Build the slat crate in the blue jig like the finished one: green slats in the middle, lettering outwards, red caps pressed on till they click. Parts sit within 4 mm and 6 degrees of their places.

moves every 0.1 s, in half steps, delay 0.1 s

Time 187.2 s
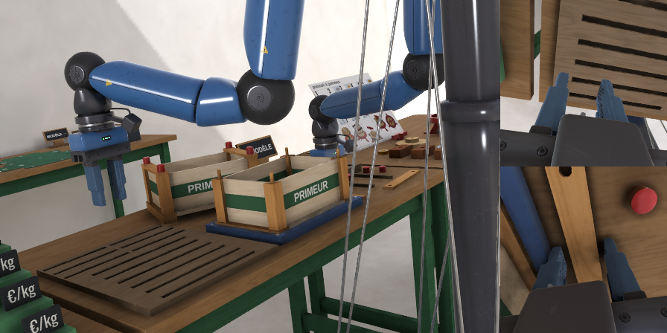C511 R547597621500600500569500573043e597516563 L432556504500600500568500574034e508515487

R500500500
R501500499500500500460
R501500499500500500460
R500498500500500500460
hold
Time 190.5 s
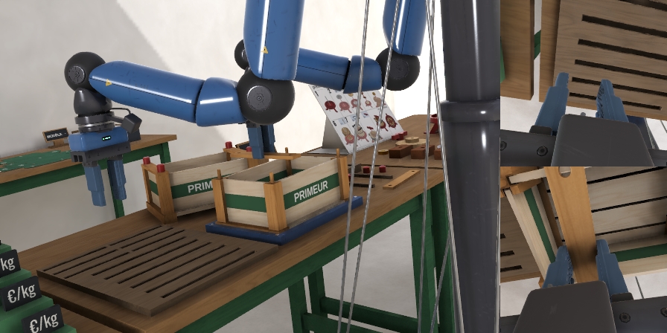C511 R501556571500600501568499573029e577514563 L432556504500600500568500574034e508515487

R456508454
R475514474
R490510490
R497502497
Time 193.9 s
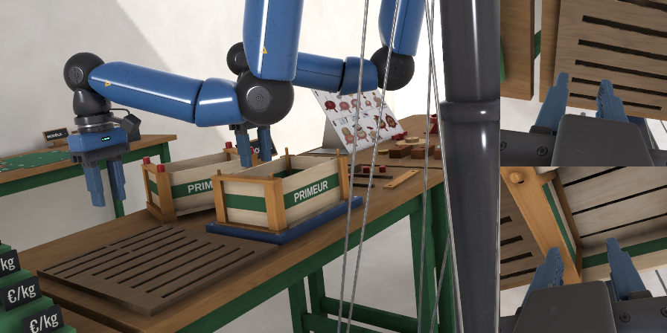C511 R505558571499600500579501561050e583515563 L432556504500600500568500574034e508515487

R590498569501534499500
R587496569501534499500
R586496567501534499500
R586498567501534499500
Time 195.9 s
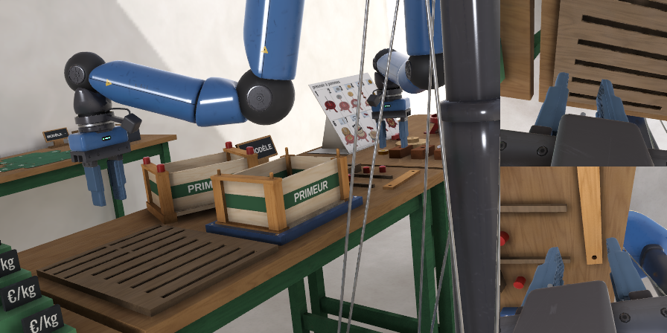C511 R598574643499600499582500443050e599516564 L432556504500600500568500574034e508515487

R519506517501508499500
hold
R500500500
hold
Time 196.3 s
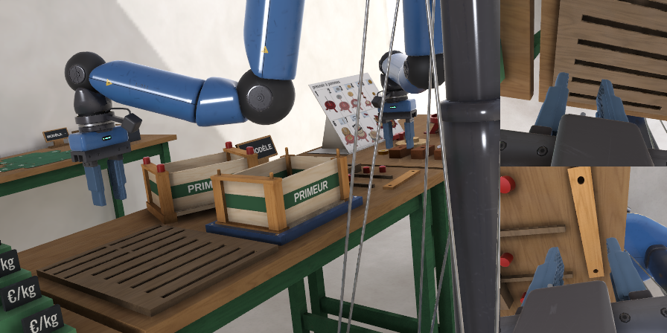C511 R601575645500600500580500440050e599516566 L432556504500600500568500574034e508515487

R500502500
R499518496
R499540490500502500500
R496558484
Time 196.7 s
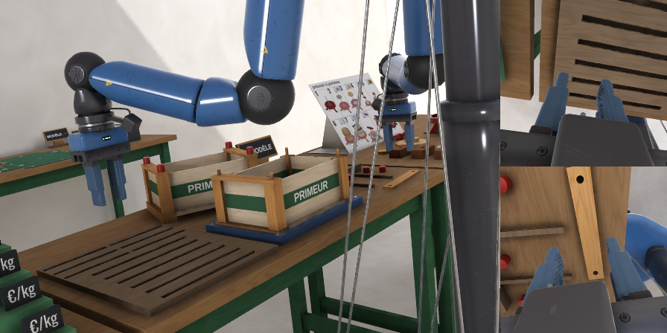C511 R600579644500600500580500440050e599516565 L432556504500600500568500574034e508515487

R495568480500502500493
R496562484
R497550489
R499540496
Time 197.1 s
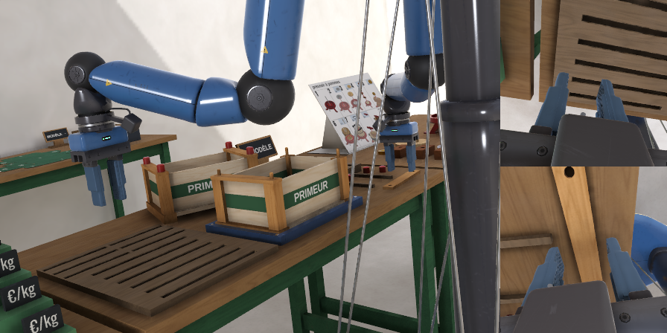C511 R599593641500600500579500439044e599516563 L432556504500600500568500574034e508515487

R500530500
R500516500
hold
hold
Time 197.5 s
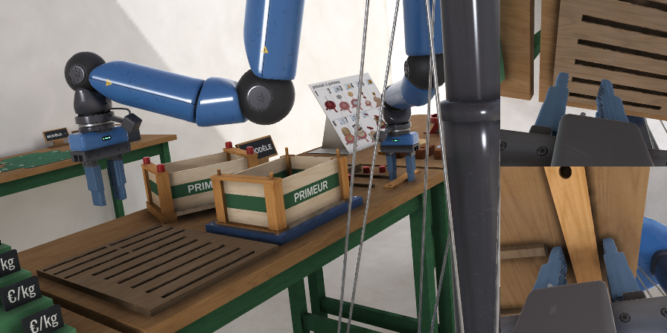C511 R599597641500600500579500439043e599516564 L432556504500600500568500574034e508515487

R500498500500500500460
R500500500500500500460
R500500500500500500460
hold
R500500500500500500461
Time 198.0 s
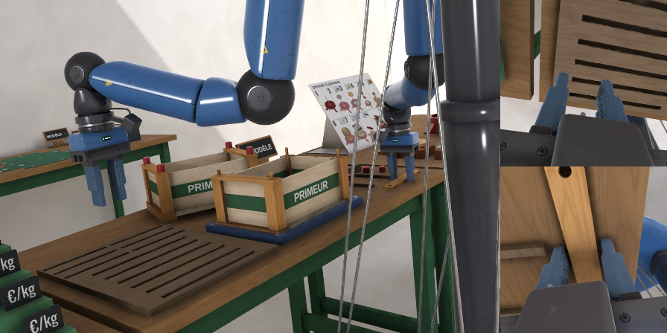C511 R599597641500600500579500439029e599516564 L432556504500600500568500574034e508515487

hold
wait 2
R497480497500498500500
R489460494500492500500
R469448485500480500500
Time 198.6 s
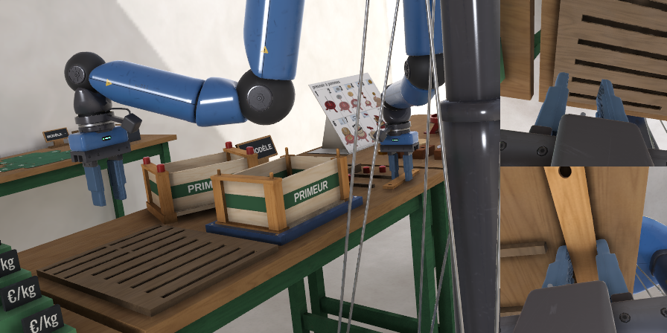C511 R599596641500600500580500440029e599517563 L432556504500600500568500574034e508515487

R451438475500468500500
R441432467500460500500
R434428466499458501500
R432426466499456501500
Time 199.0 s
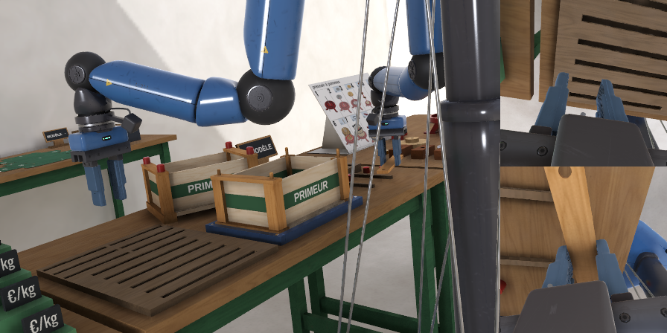C511 R588580635501600500593500463029e600516555 L432556504500600500568500574034e508515487

R432428466499454501500
R429432463499452501500
R425440461499450501500
R418452457500446500500
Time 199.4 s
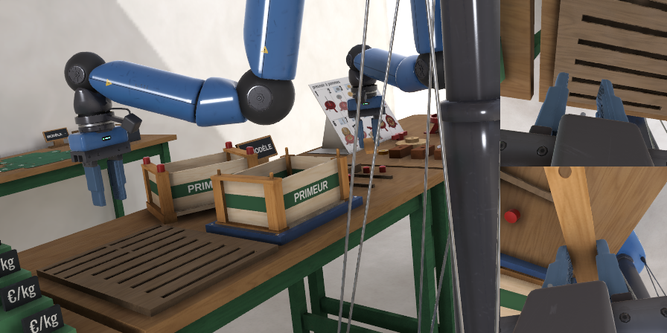C511 R572565627500600500600500498029e603516553 L432556504500600500568500574034e508515487

R411464455500440500500
R408478452499438501500
R405490452499438501500
R408496455499440501500
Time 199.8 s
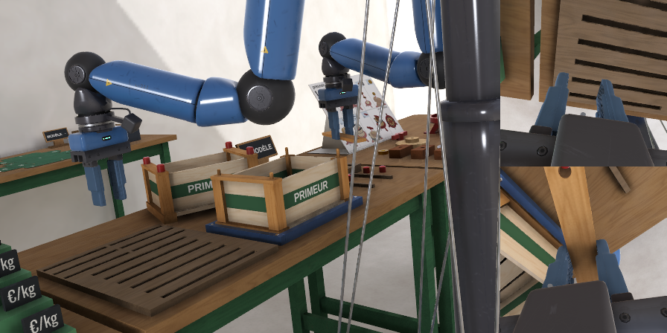C511 R552558616501600501591499542029e603516557 L432556504500600500568500574034e508515487

R416500458499446501500
R437504469499460501500
R461508479499474501500
R480506491499486501500
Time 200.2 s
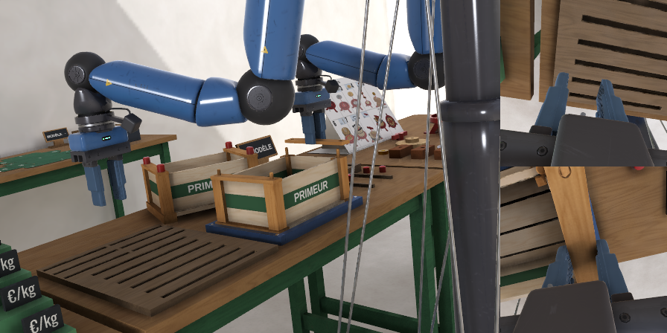C511 R537558608500600500571500571029e599517561 L432556504500600500568500574034e508515487

hold
hold
hold
hold
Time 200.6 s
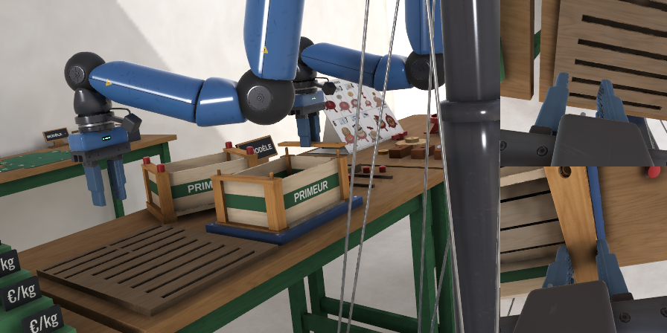C511 R535559608500600500568500574029e598517562 L432556504500600500568500574034e508515487

R500504500
R500508500
R500510500
R500510500
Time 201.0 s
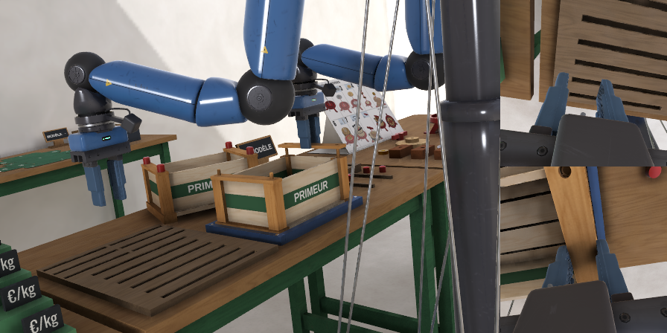C511 R535560608500600500568500574029e599517561 L432556504500600500568500574034e508515487

R501510499
R501512499
R500512500
R500510500
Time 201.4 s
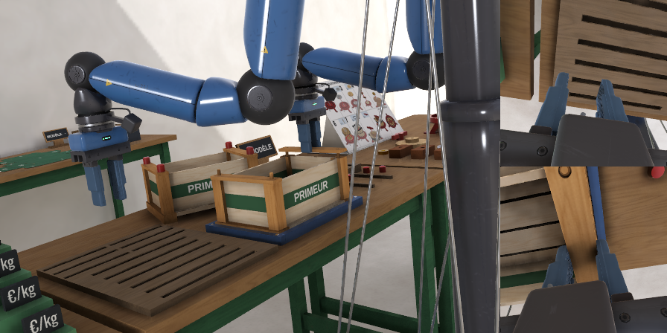C511 R535563608500600500568500574029e599517561 L432556504500600500568500574034e508515487

R500510500
R500510500
R500510500
R500508500
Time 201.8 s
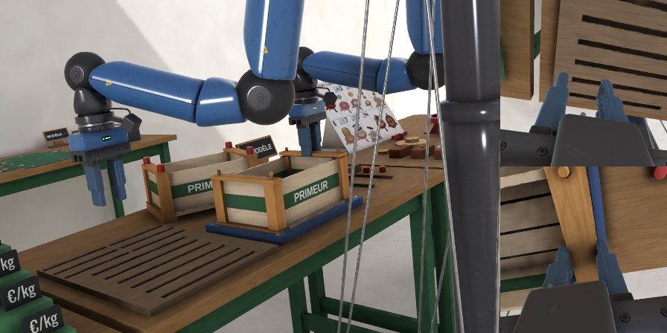C511 R535565608500600500568500574029e599517561 L432556504500600500568500574034e508515487

hold
hold
R500500500500500500521
hold
hold
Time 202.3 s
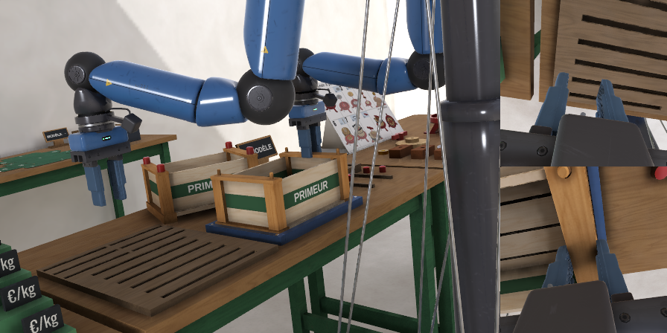C511 R535566608500600500568500574029e599517561 L432556504500600500568500574034e508515487

hold
hold
hold
R500496500
R500476500
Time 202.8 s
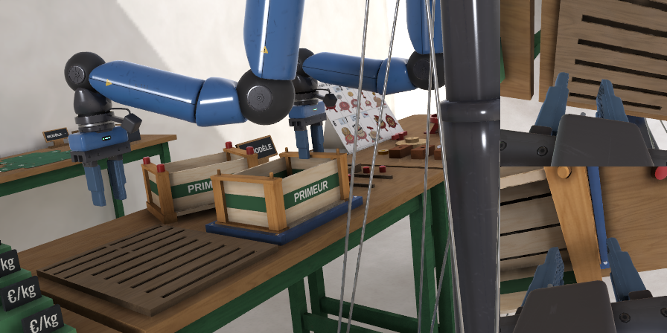C511 R535566608500600500568500574050e599517561 L432556504500600500568500574034e508515487

R503460509500500500488
R515462539
R525476567
R530500584
